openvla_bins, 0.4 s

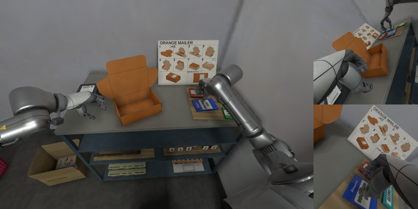R 254 -47 750, -2 70 72, -16 -71 69, 40, tips 14 23 135, 25 79 135, 7 79 136, -11 79 131. L -261 34 581, 15 55 82, -56 73 -39, 40, tips 14 -23 134, 25 -79 135, 6 -79 136, -12 -79 131. Base. Head -19 44. Camera 1409, 0 -72 -69

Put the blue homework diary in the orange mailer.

154 130 136 122 133 130 97 128 128 128 128 128 128 128 128 128 128 128 128 128 128 128 128 128 128 98 128 128 128 128 128 128 128 128 128 128 128 128 128 128 128 128 128
